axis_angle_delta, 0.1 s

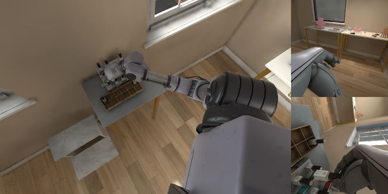R 524 -395 967, 56 -35 -75, 53 85 1, 9, tips 15 35 124, 22 60 125, 5 59 125, -12 41 57, -27 39 52. L 514 414 1033, 63 9 -77, 3 -100 -9, 96, tips 15 12 123, 26 -105 124, 5 -106 125, -16 -106 122, -40 -102 103. Base. Camera 181 -55 1654, 14 -37 -92, -94 -35 0

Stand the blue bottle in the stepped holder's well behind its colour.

right position: 0.4 -5.7 1.2; rotation: 0.17 0.18 -0.97 2.1; gripper: 0.0; thumb: 0.3 2.2 -0.9; index: -0.1 -1.3 -0.5; middle: 0.0 -1.0 -0.5; ring: 0.0 0.1 -0.1; little: 0.0 0.1 -0.1
left position: 0.0 -0.1 0.0; rotation: 0.32 0.31 0.89 0.1
base: 0.0 0.0 0.0
